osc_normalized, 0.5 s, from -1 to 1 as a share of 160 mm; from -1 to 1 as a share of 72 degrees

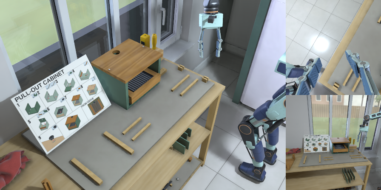R 346 434 322, -28 25 -93, 70 71 -2, 65. Base. Camera -166 1509 1119, 48 -55 -68, -76 -65 0

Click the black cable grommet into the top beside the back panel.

[0.000, 0.000, 0.000, 0.000, 0.000, 0.000, 0.05, -0.005, -0.332, -0.001]
